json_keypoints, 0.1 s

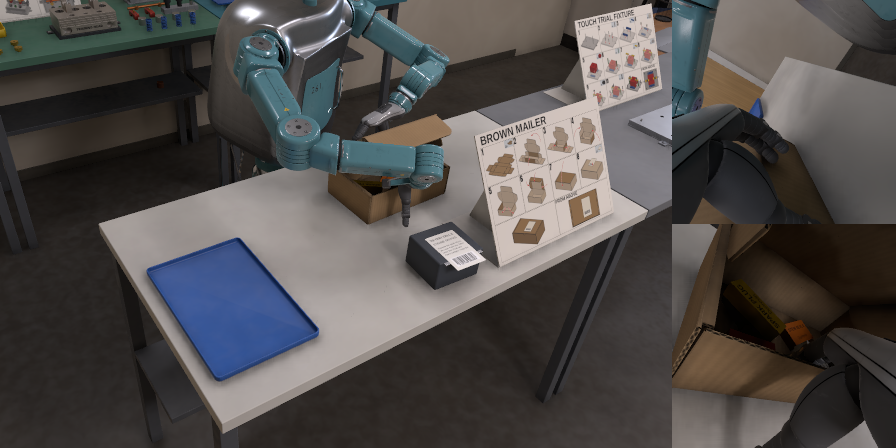R 515 -249 29, -1 3 -100, -52 85 4, 96, tips 15 -12 123, 21 105 124, 4 105 125. L 363 -114 65, 7 -32 -94, 53 81 -24, 73, tips 15 -3 124, 21 -91 125, 4 -91 125. Base. Camera 894 -1455 905, -33 73 -60, 89 46 6
{"right": {"points": [516.4, -252.8, 148.5, 544.7, -298.3, 26.4, 484.6, -199.1, 30.7], "thumb": [15.1, -12.0, 123.0], "index": [21.4, 105.4, 124.3], "middle": [3.9, 105.3, 125.2]}, "left": {"points": [354.2, -75.0, 177.9, 387.9, -76.2, 53.7, 338.1, -151.6, 75.7], "thumb": [14.7, -2.8, 124.3], "index": [21.1, -91.0, 125.5], "middle": [3.9, -90.6, 125.3]}, "base": [0.0, 0.0, 0.000]}

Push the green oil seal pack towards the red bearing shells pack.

{"right": {"points": [511.7, -249.9, 143.5, 540.1, -296.6, 22.0, 479.9, -197.5, 25.2], "thumb": [15.0, -12.1, 123.1], "index": [21.3, 105.6, 124.3], "middle": [4.0, 106.3, 125.1]}, "left": {"points": [354.4, -75.0, 177.9, 388.0, -76.4, 53.7, 338.5, -151.5, 75.7], "thumb": [14.8, -2.9, 124.3], "index": [21.0, -91.2, 125.3], "middle": [3.2, -90.1, 125.3]}, "base": [0.1, 0.0, 0.000]}
